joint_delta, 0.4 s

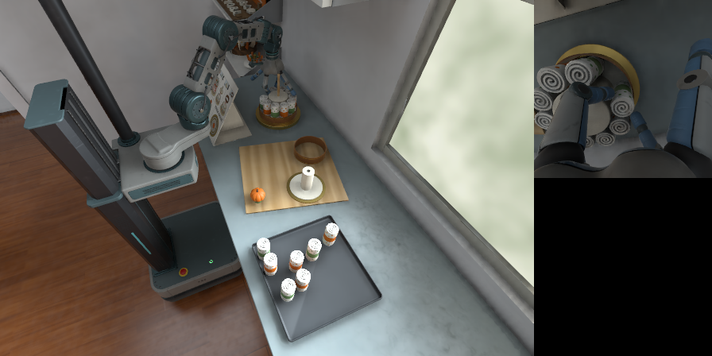R joints -21 -6 38 77 1 64 -6, 632 273 935, 1 0 -100, 84 54 1, 46, tips 0 -32 158, 123 0 139, 0 32 158, -123 0 139. Torso joints 590. Base. Camera 177 -813 1683, 22 59 -78, 93 -37 -2

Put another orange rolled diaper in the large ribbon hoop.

R501502488485497530500502t500498500i500500499m500502500r500500499 B500500500
